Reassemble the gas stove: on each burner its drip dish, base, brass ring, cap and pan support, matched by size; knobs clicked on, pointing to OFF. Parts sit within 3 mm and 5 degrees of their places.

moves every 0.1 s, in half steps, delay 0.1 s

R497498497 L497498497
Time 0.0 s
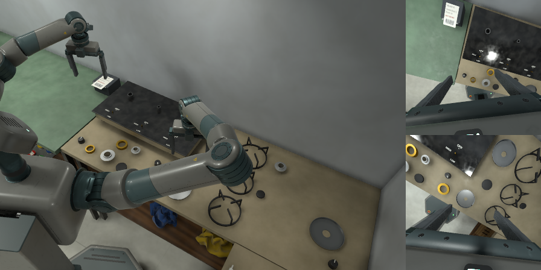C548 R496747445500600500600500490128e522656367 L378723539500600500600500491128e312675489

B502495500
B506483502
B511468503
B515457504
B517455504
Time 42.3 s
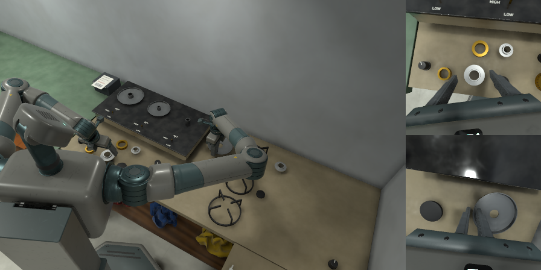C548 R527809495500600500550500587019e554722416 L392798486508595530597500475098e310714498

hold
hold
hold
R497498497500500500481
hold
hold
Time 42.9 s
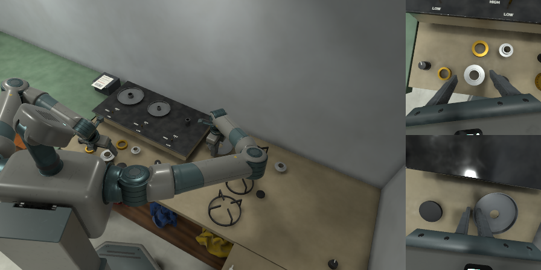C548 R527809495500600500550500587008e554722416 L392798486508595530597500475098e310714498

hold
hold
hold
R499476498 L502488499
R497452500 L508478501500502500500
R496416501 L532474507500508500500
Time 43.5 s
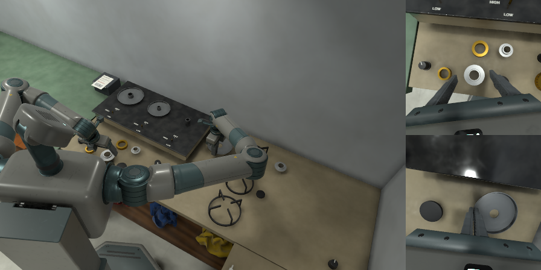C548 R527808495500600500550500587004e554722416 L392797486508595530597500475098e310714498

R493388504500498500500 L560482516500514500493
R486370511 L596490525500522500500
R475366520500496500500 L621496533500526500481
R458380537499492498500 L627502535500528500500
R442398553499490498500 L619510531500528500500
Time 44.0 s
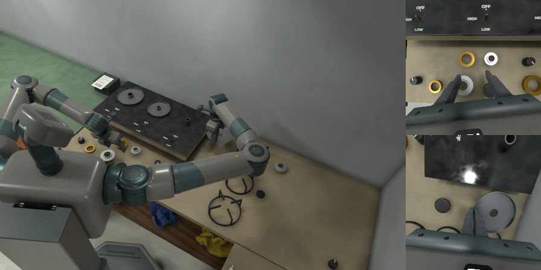C548 R525785497499600500549500587004e554717416 L408794490511595529593500463074e321712499

R422424569499486498500 L593514524500522497500
R408446584500484500500 L567516518500516497500
R399466591500484500500e441488617 L540512511500510497500
R394482595502482499500 L524510504
R396492597502482499500
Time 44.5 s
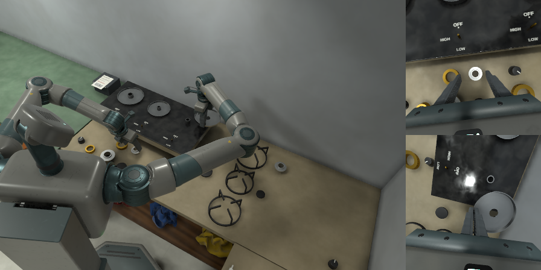C548 R509772513500600499540501592004e546713435 L424797495515595526587500451074e335713500

R397498595503482500500 L504500499502502499500
R404502588503484500500
R413504580503486500500 L499498498
R432504562503488500500
R450506544
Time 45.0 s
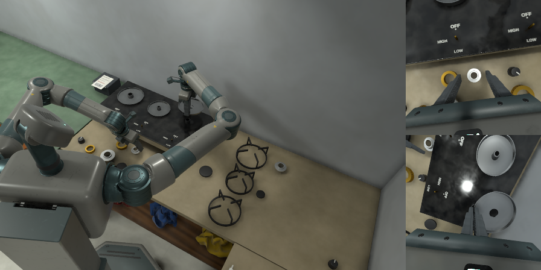C548 R490773532500600499529501596004e531713456 L426798495515595527587500450074e336714500

R469506526
R480504514502498499500
R488500507
hold
hold
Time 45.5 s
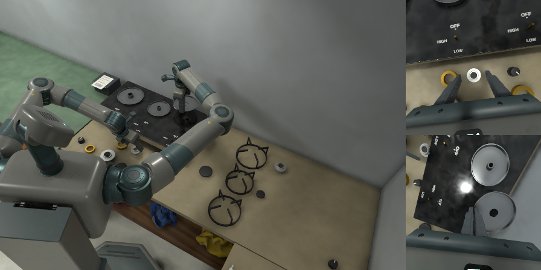C548 R484774537500600500526500597004e524713462 L426798495515595527587500450074e336714500

hold
hold
hold
hold
R499498496
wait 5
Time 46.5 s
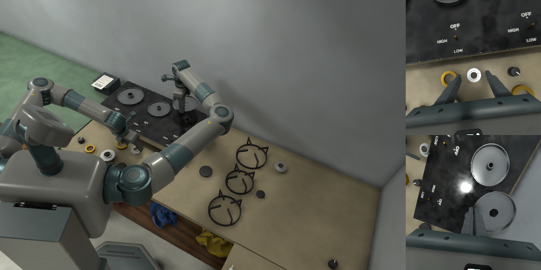C548 R484774537500600500526500597004e525713462 L426798495515595527587500450074e336714500

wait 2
R501498479
R504500455
R510504421
R515508399
R515516396
R513522409
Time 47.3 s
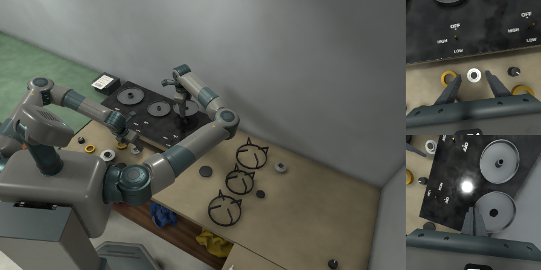C548 R486775527501600501526499597004e531714455 L426798495516595527587500450074e336714500

R506534438498498501500e528514464
R500544466e513516481
R497548487
R499546496
R497534497
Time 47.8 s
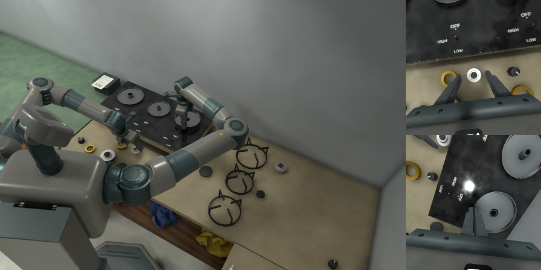C548 R488783515500600500525500597004e538717447 L426798495516595527587500450074e336714500

R497520497
hold
hold
hold
hold
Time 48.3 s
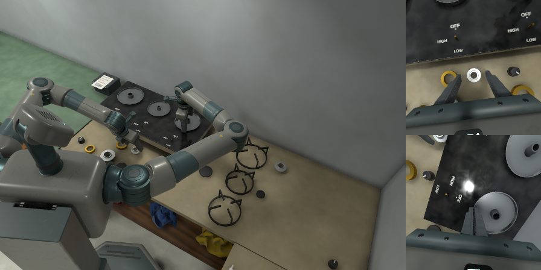C548 R488787515499600500525500597004e538719446 L426798495516595527587500450074e336714500

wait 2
R499500498499500498517 L500514500
L501530502
L501544502
L500544500500500500489
L499536498
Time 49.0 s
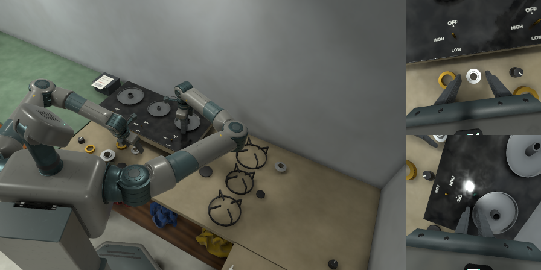C548 R488788515500600500525500597021e538720447 L426803496515595527587500450069e336717500

L499524498
hold
hold
hold
L497498497500500500460
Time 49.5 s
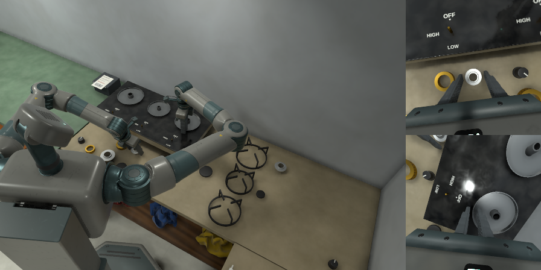C548 R488788515500600500525500597021e538719447 L426807496515595527587500450063e337721500

L497498497500500500460
L497498497500500500460
L499498498500500500490
L499498498500500500490
L499498498500500500490
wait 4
R500484497 L499478498
R506474495 L497456500
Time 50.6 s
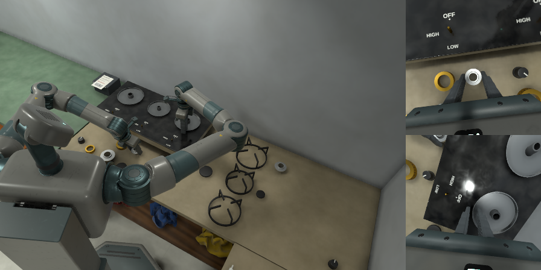C548 R488788515500600500525500597021e538719447 L426807496515595526587500450048e337720500

R530466486 L501420504
R558470476500500500504 L503394510
R594474463 L512378527
R619478456500500500511 L519376544
R633482450 L529392569
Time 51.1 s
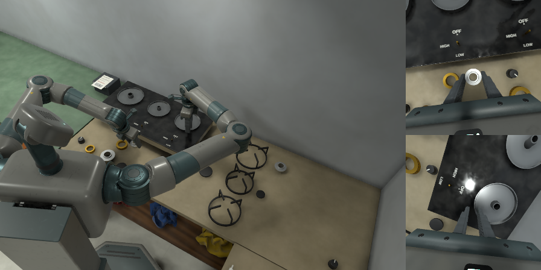C548 R498782512500600500525500597036e544717437 L427790499515595526587500450048e336707500

R637486449500500500511 L538410590
R637488449 L545436608
R638490451500500500510e536484415 L549454618
R640492449e530486420 L551474621
R640494449502500499511 L552486626
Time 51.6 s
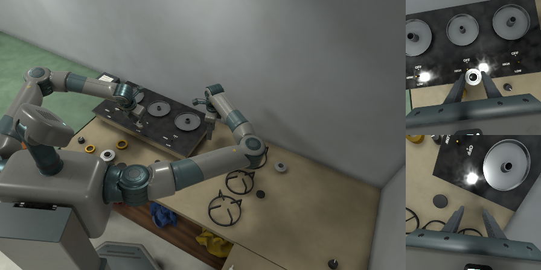C548 R524780503499600500525500597057e552715422 L435775516515596525587500450048e340700499

R640496446 L552496626
R640500446500500497511 L552506626
R638504448 L547512614
R638506448499500498507 L543514602
R638510448 L531514578
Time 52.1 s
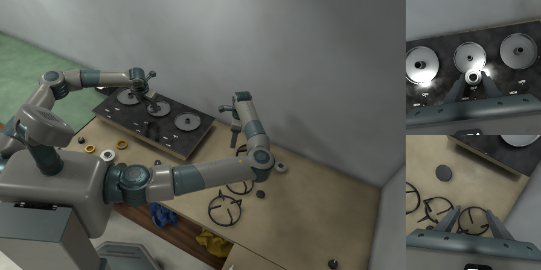C548 R556781491499600500525500597086e557714405 L447775544515596525587500450048e358705497

R637512449 L522512557
R637518449 L511508535
R635522450 L507504521
R634530449
R630540450
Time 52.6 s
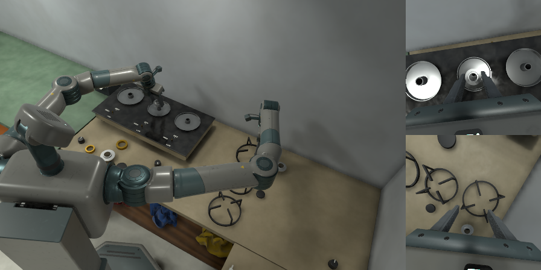C548 R581784483499600500525500597086e558714400 L451777554515595526587500450048e366708495

R621548455 L499500498
R605556460
R577552470
R549546480e491514533
R525532490
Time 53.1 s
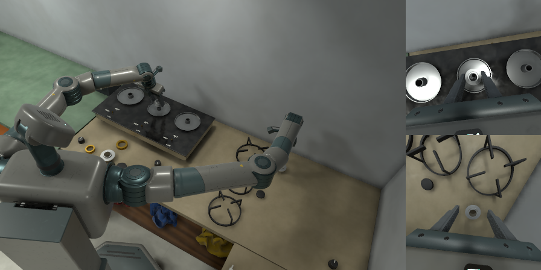C548 R605794474499600500525500597086e557717404 L452777554515595526587500450048e366708495

R511520494
R500510497
hold
hold
hold
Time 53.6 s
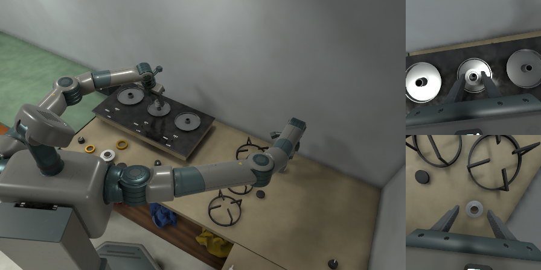C548 R609799473500600500525500597086e557718406 L452777554515595526587500450048e366708495

hold
hold
hold
R496494498 L496496495
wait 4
L500506500
L501516502
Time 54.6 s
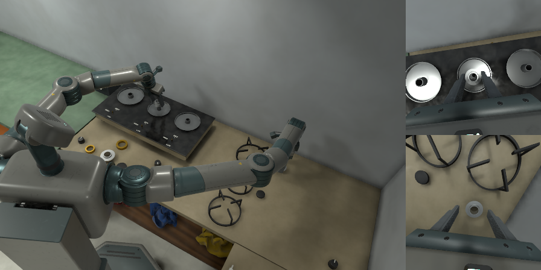C548 R609799473500600500525500597086e557718406 L452777554515595526587500450048e366708495

L501526502
L500530500502500499500
L496530498
L496526498
L497520497
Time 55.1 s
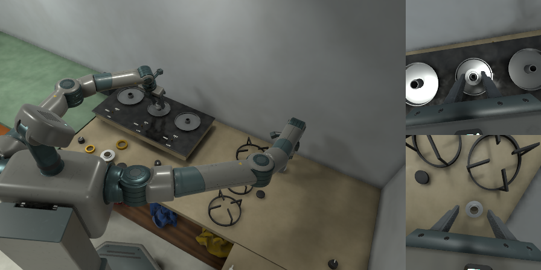C548 R609799473500600500525500597086e557718406 L452783555515595527587500450048e367712495

L497514497
hold
hold
hold
R500512500 L496498498500500500517
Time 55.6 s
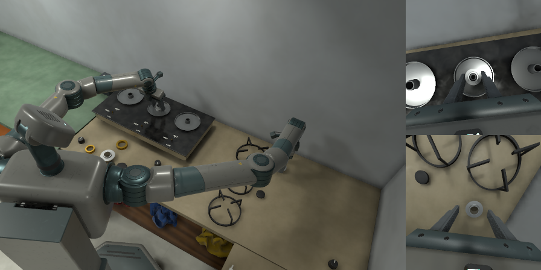C548 R609799473500600500525500597086e557718406 L452785555516595527587500450048e367713494

R501526502
R501538502 L497498497
R500538500500502500489
R500530497
R497520497 L497496497
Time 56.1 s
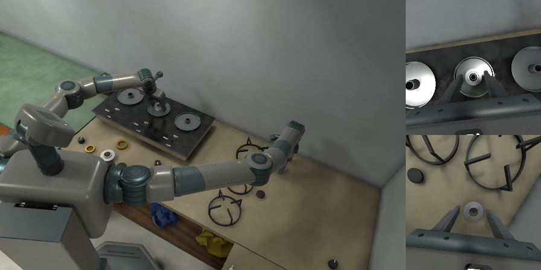C548 R610805473499600500525500597075e556720408 L452786555516595527587500450065e367713494

hold
hold
hold
R496496498502500499460
R496496498500500500460
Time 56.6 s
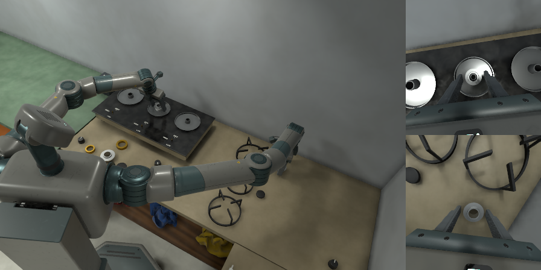C548 R610807473499600500526500597067e556722409 L452785555516595527587500450065e367713494

R497496497500500500460
R497496497500500500490
R499496498500500500490
R497496497500500500490
hold
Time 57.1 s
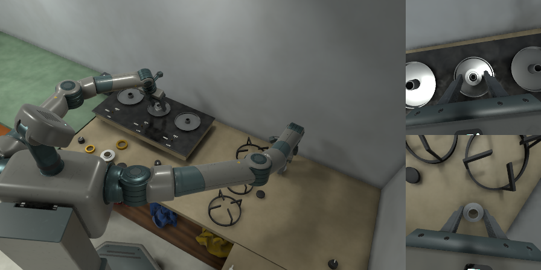C548 R610807473499600500526500597059e556722409 L452785555516595527587500450065e367713494

R496496498
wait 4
R496476498 L495478497
R494452499 L488458492
R483418504 L469442479
R468398511 L447442461
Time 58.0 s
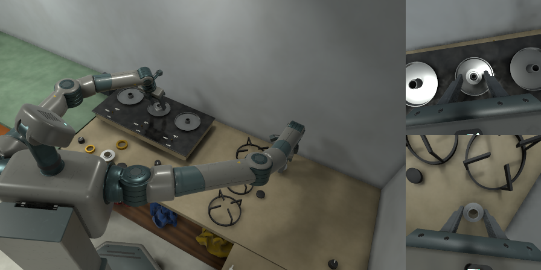C548 R610804474499600500526500597059e556721408 L451782555515595527587500450065e366712495

R442392524 L419454443
R418400536 L394470429
R396420547 L380490420
R383438553500500500500 L376504416498500501504
R377456555 L375514414
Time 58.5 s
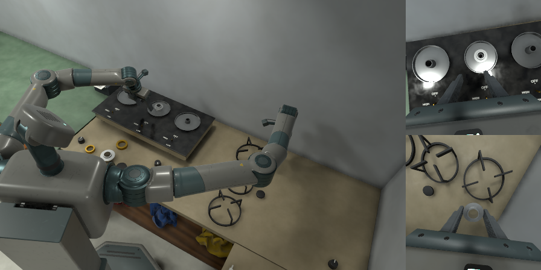C548 R596785480500600500526500597059e557715404 L434775543516595528587500450065e344704499

R372466559 L377520415498500501504
R371474560e492496535 L377528415
R369478562e490494545 L379534416
R368482560 L379540416
R368484560 L380544418
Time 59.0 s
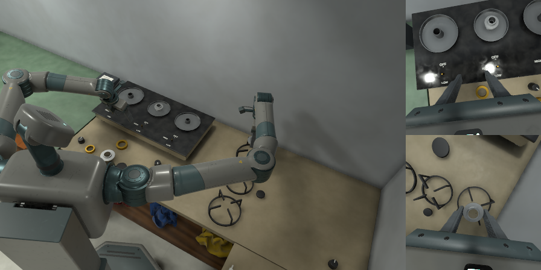C548 R568778494500600500526500597059e556713409 L407781524516595528587500450070e312704498

R368486560 L381552419e392524473
R368488560 L384556419497500500503e394528469
R368490560 L385560421
R369490559 L388560421
R368494560 L393560425
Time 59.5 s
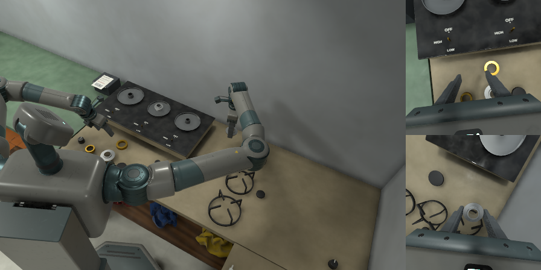C548 R544776505500600500526500597059e553712419 L386790510516595527587500450073e294708493

R369494562 L404552434
R369494562 L423540447
R371494560 L441526460
R369496562 L461516472
R371496560 L478506482
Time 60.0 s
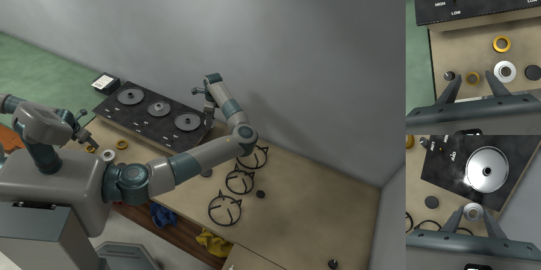C548 R517776518500600500526500597059e545713436 L369800499516595527587499450073e276716484

R378500557 L487502490
R392500551
R415502539
R438502525
R460502515
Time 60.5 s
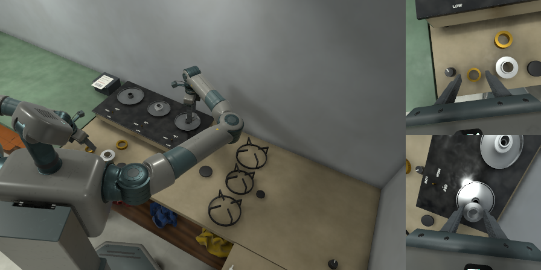C548 R495776529500600500526500597059e534714452 L367801497516595527587500450073e274716482

R475500508 L500498497
hold
hold
R497498500
hold
hold
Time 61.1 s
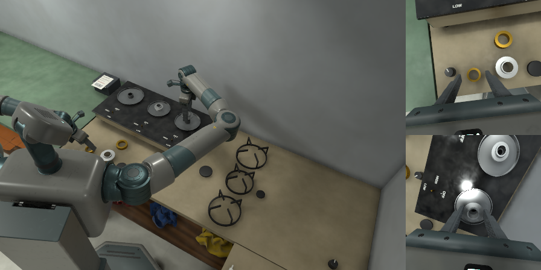C548 R491777531500600500526500597059e531715456 L367801497516595527587500450073e274716482

hold
hold
R502500496 L502500499
hold
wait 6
R499512498
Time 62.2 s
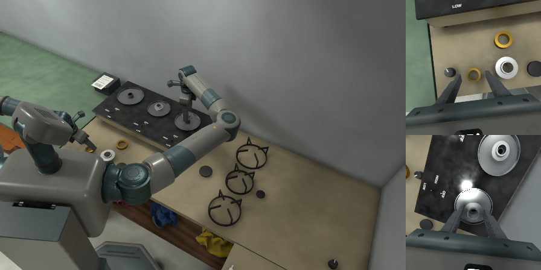C548 R491777531500600500526500597059e531715455 L367801497516595527587500450073e274717482

R500526500
R499540498
R499540498
R499530498
R499518498
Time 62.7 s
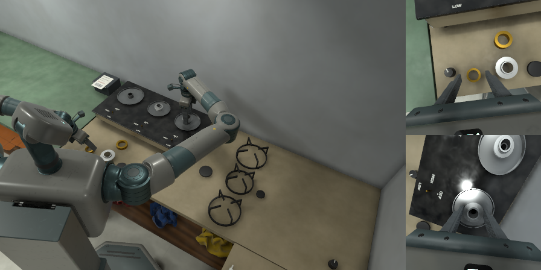C548 R491783531500600500526500597059e531718455 L367801497516595527587500450073e274717482

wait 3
R500498497
hold
hold
R499498498500500500518 L500512500
L501526502
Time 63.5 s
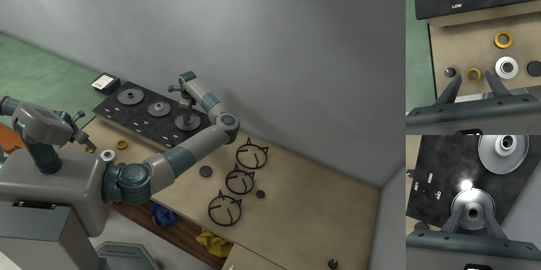C548 R492785531500600500526500597059e531719455 L367801497516595527587500450073e274717482

L500536500
L502534499501500502489
L500526497
L500520497
hold
